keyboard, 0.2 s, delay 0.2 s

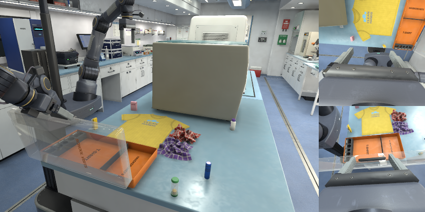R -353 272 647, 28 68 68, 93 0 -38, 100. L -183 48 1234, 0 100 0, -38 0 -92, 110. Base. Camera 579, 1 34 94, 100 -2 0

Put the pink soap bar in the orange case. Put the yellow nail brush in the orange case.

R> d1 r1
